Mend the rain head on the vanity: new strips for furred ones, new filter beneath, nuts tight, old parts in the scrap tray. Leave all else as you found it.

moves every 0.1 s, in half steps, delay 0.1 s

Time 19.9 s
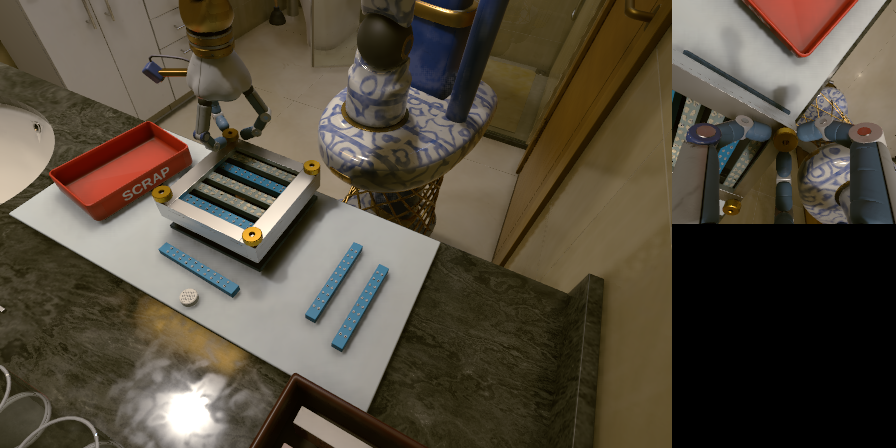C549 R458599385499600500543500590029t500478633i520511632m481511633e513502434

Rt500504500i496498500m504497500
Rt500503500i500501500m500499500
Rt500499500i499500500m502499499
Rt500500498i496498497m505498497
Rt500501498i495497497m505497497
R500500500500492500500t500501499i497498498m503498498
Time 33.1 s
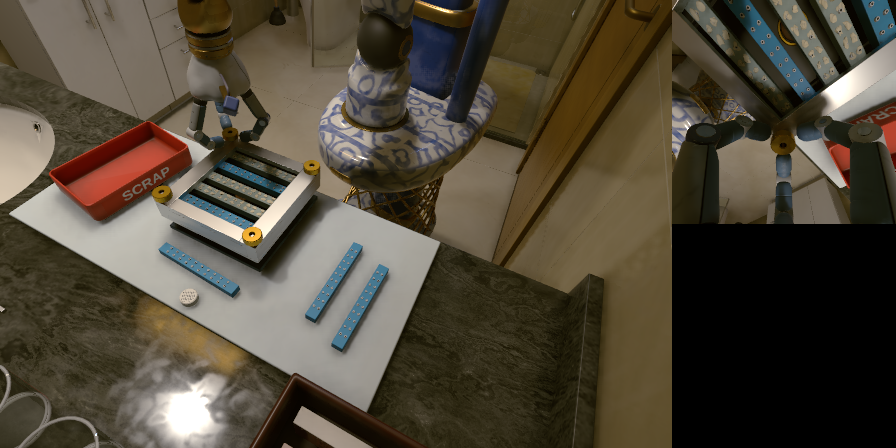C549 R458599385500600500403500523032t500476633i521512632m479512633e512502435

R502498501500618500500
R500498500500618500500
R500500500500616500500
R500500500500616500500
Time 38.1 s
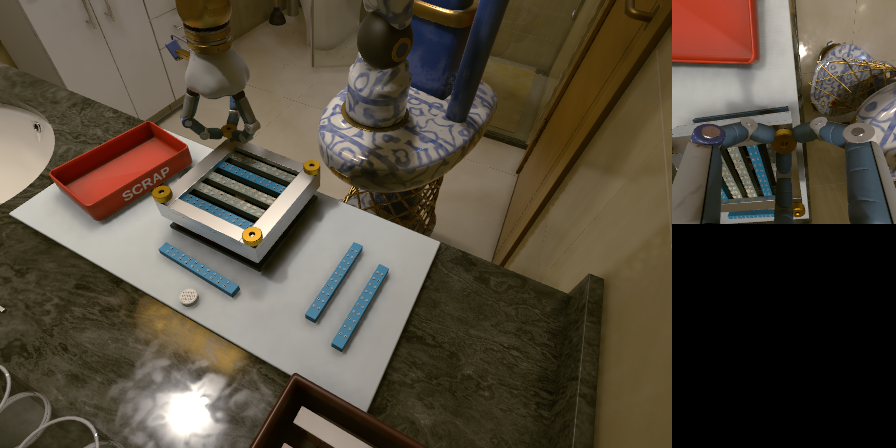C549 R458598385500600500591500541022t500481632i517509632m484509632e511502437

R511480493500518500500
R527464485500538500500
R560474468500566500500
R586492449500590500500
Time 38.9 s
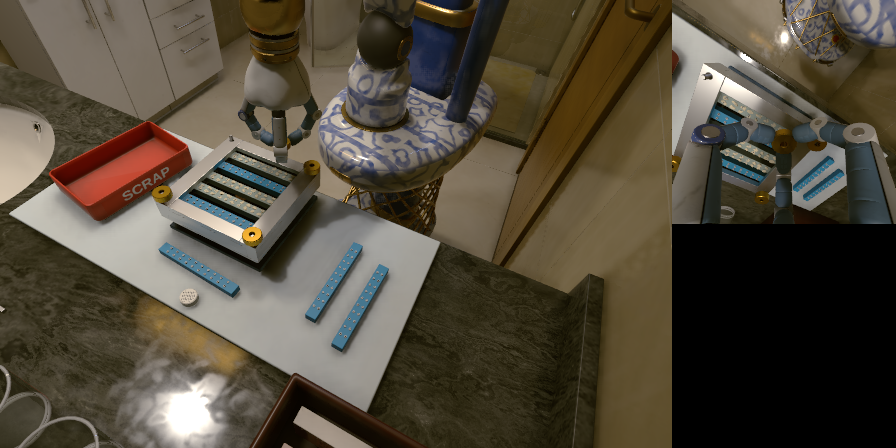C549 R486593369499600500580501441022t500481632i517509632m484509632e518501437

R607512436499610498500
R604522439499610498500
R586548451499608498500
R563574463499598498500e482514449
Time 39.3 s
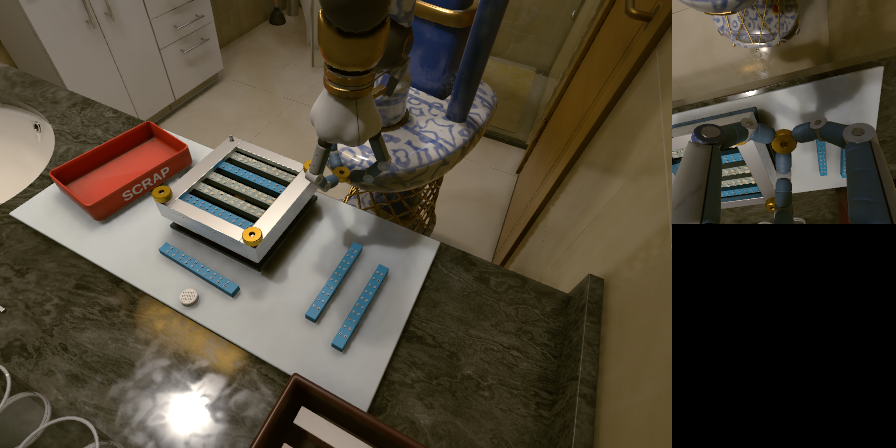C549 R505597357499600501523501403022t500481632i517509632m484509632e518502432

R535582479499562498500
R512576493498526499500
R500560500
R498542501
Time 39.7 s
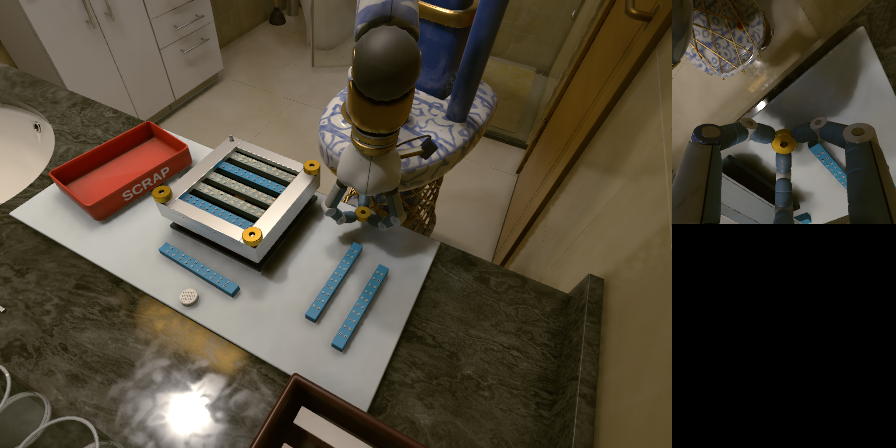C549 R512615354499600501485501401022t500481632i517509632m484509632e514505420

R498520499
R500506500i495497497m504498498
hold
hold
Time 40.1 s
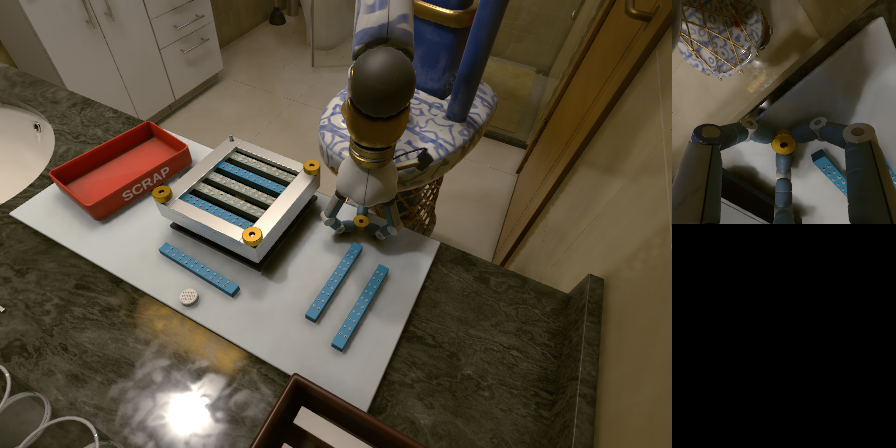C549 R512617354499600500485500401021t500481632i517508632m484509632e514506419

Rt500502499i497499498m503498498
Rt500501500i499500500m501499500
Rt500499500i500501500m499500500
Rt500498500i501500500m499501500
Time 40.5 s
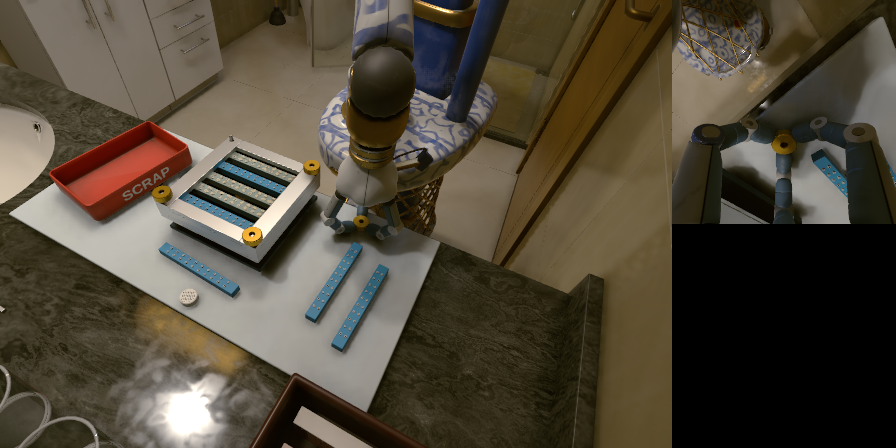C549 R512617354500600500485500401022t500481632i518509632m484509632e514506419

Rt500498500i502501500m498501500
Rt500497500i502501500m498501500
Rt500494500i505503500m494503500
Ri504503500m495503500
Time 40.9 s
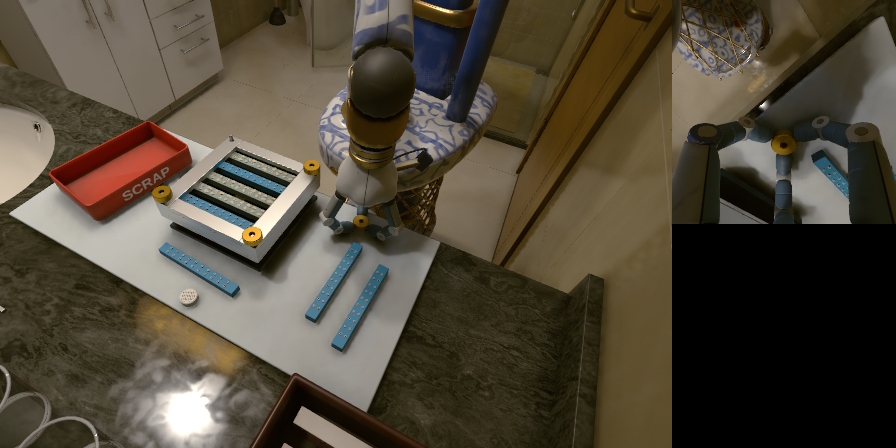C549 R512617354500600500485500401030t500476632i520510632m481511632e514506419

hold
Rt500499501i501502501
R500494500m499501500
R500472500
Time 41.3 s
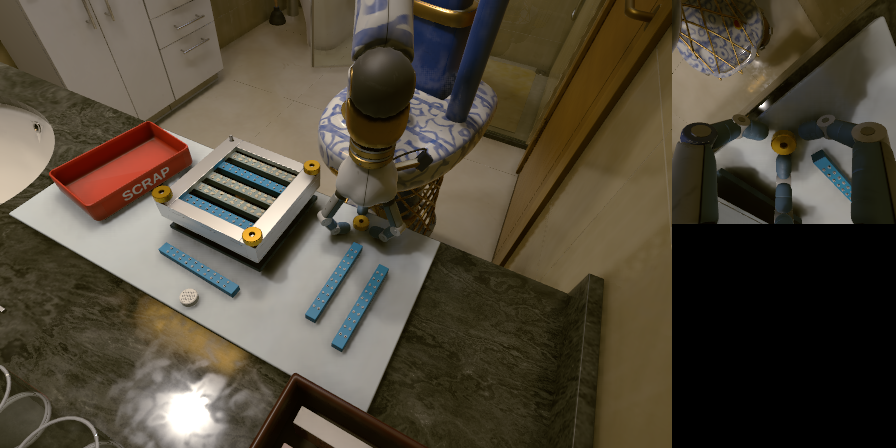C549 R512617354500600500485500401037t500473633i523513632m477513632e514506419

R498446499500506500500
R490432497500530500500
R482434490501560498500
R468450482501586498500
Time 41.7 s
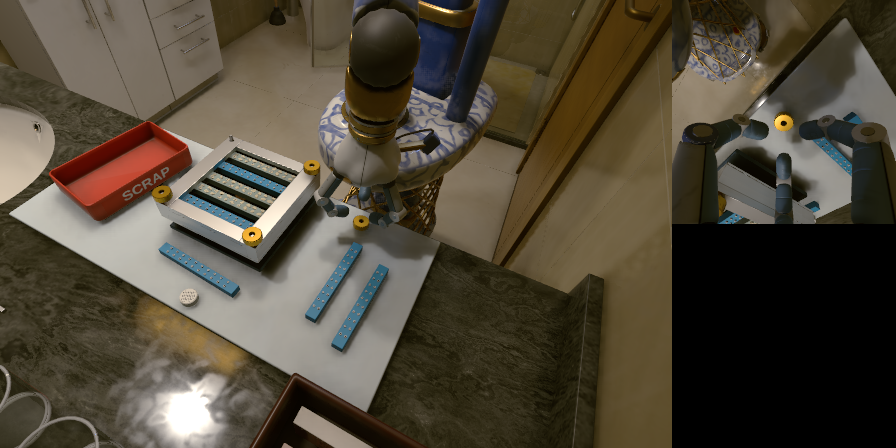C549 R510604353500600500464500407038t500473633i523513633m477513633e516504424

R457468477501604498500
R450480472500610500500
R450482472500612500500
R450484472500612500500
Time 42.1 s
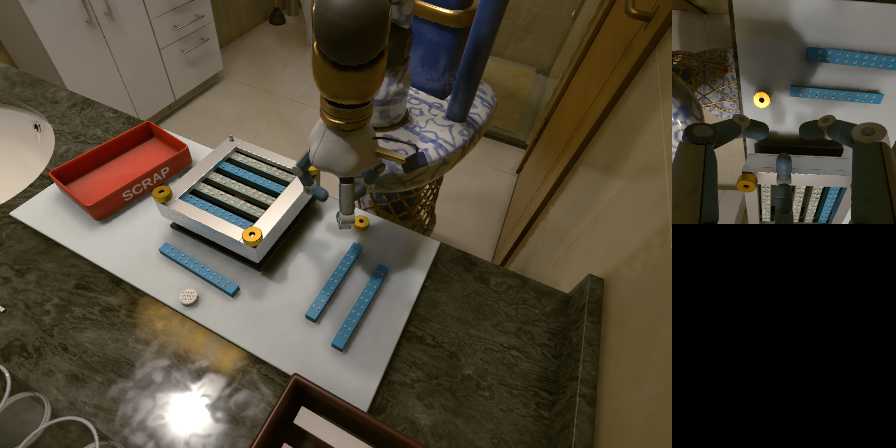C549 R500599347501600500408501460038t500473633i523513633m477513633e514505421

R448484472500612500500
R448484472500612500500
R450486472500612500500
R450490472500612500500
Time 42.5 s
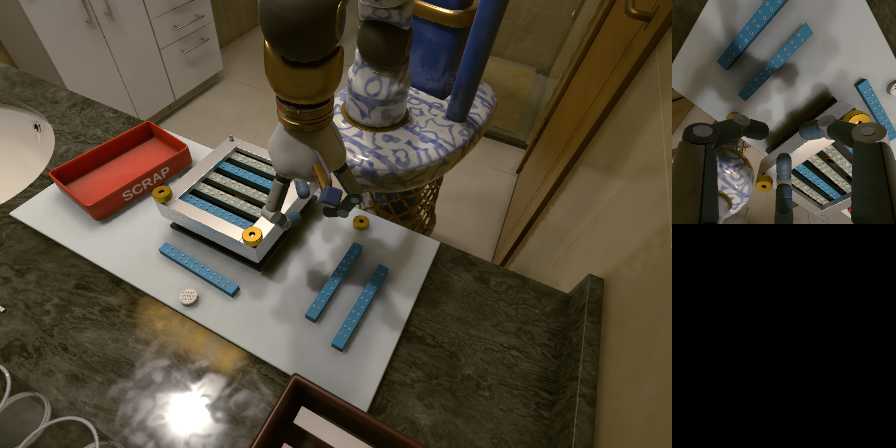C549 R491596342501600500405501531038t500473633i523513633m477513633e513507416

R448492472500612500500
R446494471499612502500
R450498472499610502500
R456502474500600500500
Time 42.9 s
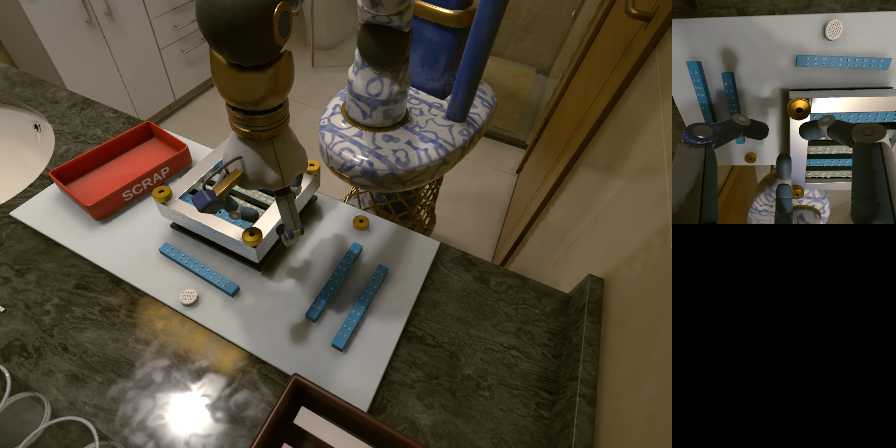C549 R478594335501600500467500594038t500473633i523513633m477513633e510512407

R465504479500582500500
R479502487499548502500
hold
hold
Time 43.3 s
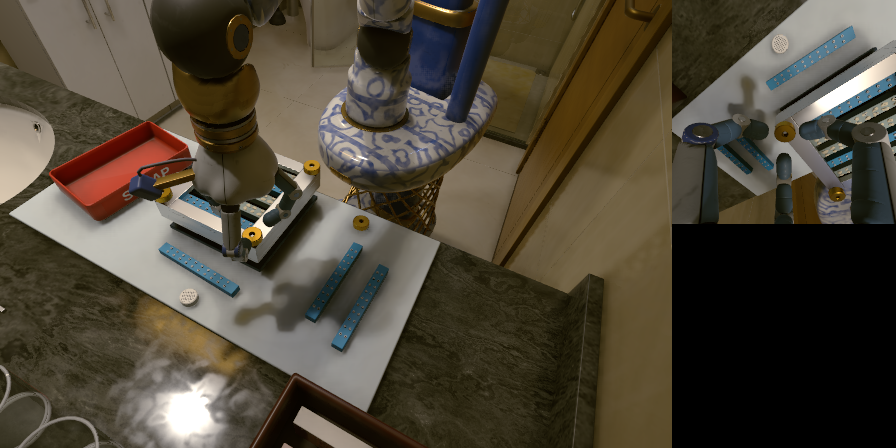C549 R473595332501600500506500600038t500473633i523513633m477513633e509515403

hold
R504500501t500502500i498499500m502499500
R504502501500500500500t500503499i497498499m503499499
R502518501t500502500i498499500m502499500
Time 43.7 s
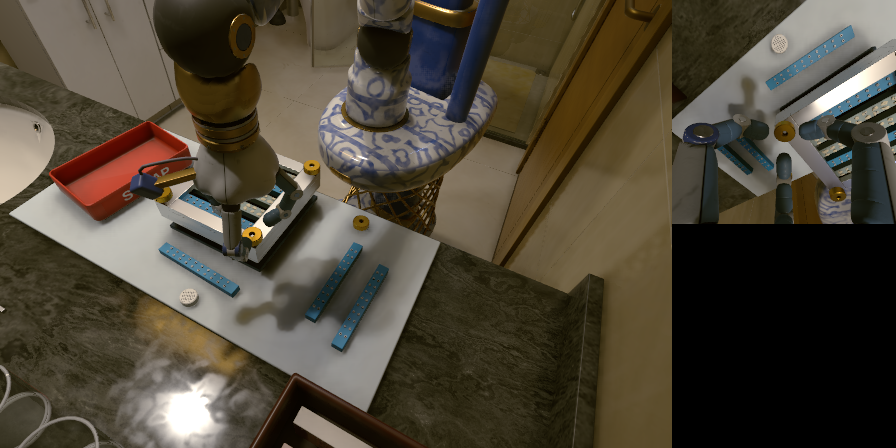C549 R474595332500600500506500600035t500475633i522512633m478513632e509515403

R500532500t500501499i498499499m502499499
R501524498t500500501i500500501m500500501
R502510501t500500501
Rt500499500i501500500
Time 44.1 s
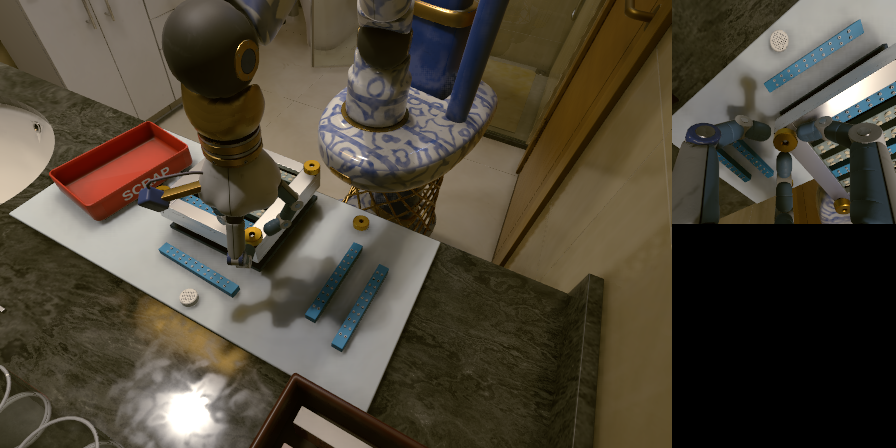C549 R474599332500600500506500600033t500476633i521512633m479512632e509516402

hold
Rt500503500i497498500m503498500
Rt500505500i496498500m505497500
Rt500505500i496498500
Rt500504500i495498500m505497500
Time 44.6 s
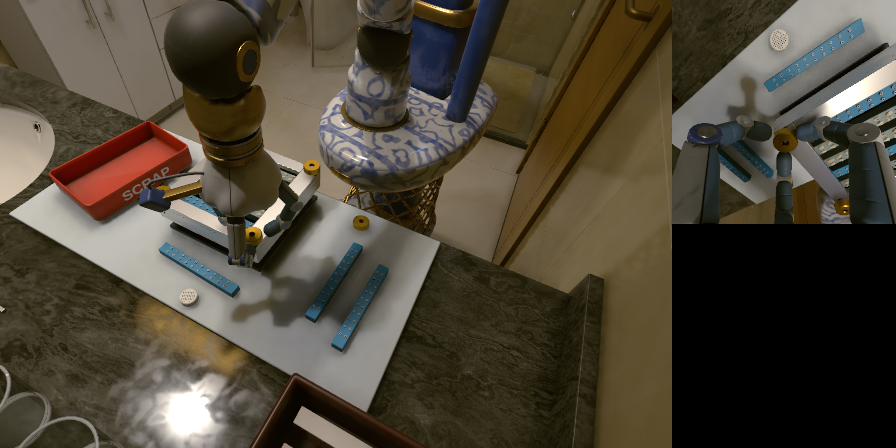C549 R474600332500600500506500600028t500478633i519511633m481511633e509515402

Rt500503500i500500499m505497500
Rt500503500i500500499m500500499
Rt500501498i495497497m504498496
Rt500504497i490494495m508495494
R500500500500492500500t500506496i488493493m511493493
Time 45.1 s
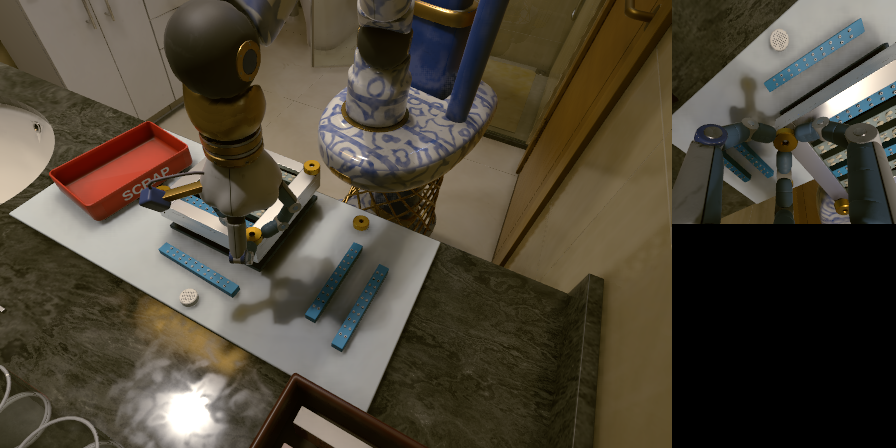C549 R474600332500600500506500600022t500482632i518510632m484510633e509515402

R500498500500452500500t500506496m511494493
R501498498500410500500t500506496i489494493m512494493
R499498498500388500500t500507496i487493492m513494492e476500510
R499498498500384500500t500508495i486492491m515492490
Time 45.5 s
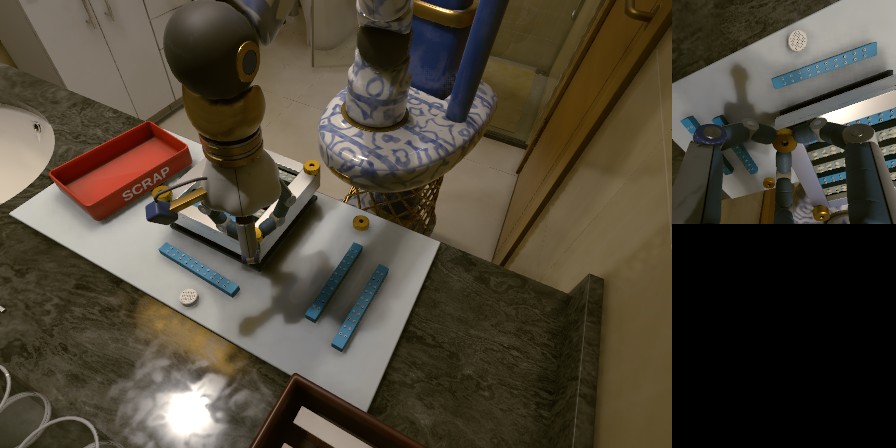C549 R474600332500600500473500596021t500482632i516509632m484509632e508515403

R498498499499382502500
R499498498499382502500
R499496498500382500500
R499496498500384500500
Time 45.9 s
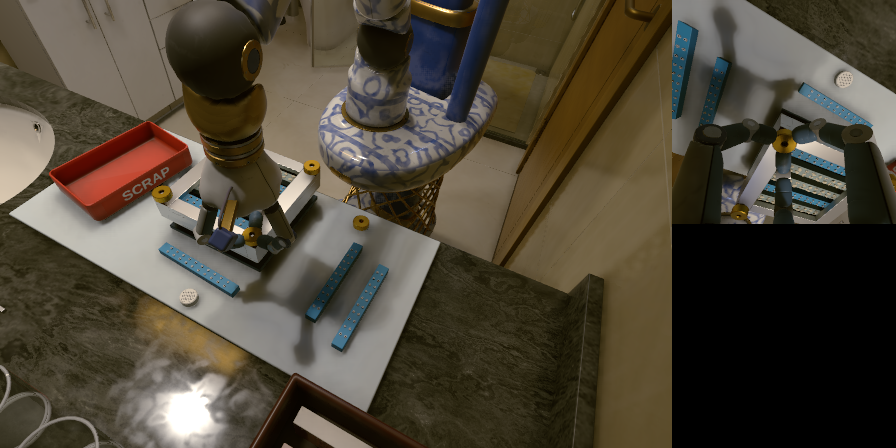C549 R474600332500600500405500532020t500482632i515509632m484508633e503515405

R499498498500384500500m516493489
R499498498500382500500
R499498498500382500500
R499498498499384502500
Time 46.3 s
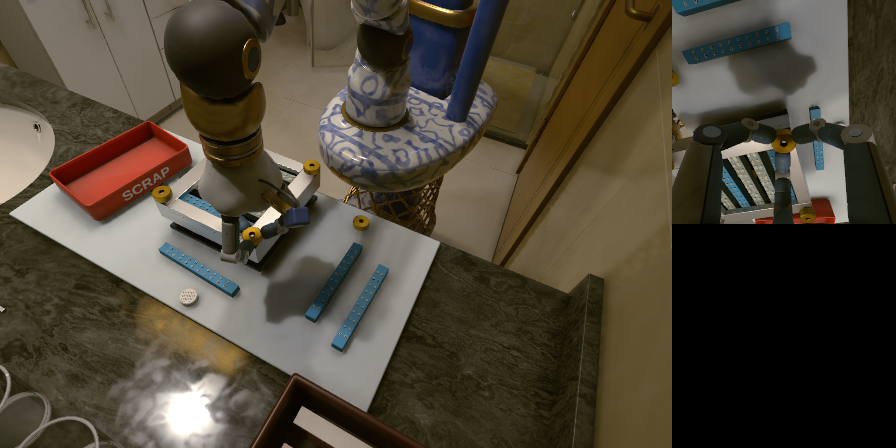C549 R474600332500600500409500459020t500482632i515509632m483508633e500516406

R499496498499384502500e474506509
R499496498500382500500
R499496498500382500500
R499496498499384502500m515495490
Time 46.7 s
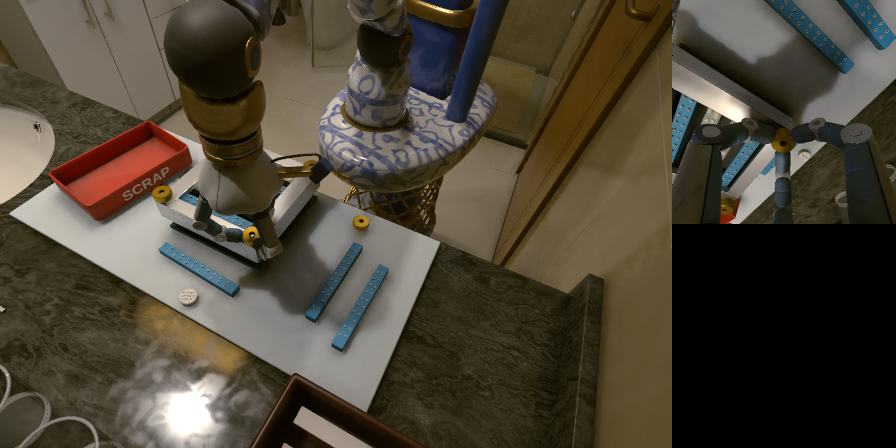C549 R474600332500600500472500404020t500481632i516508632m484508633e495517408

R499496498499384502500
R499496498500382500500
R499498498500382500500
R499498498499384502500
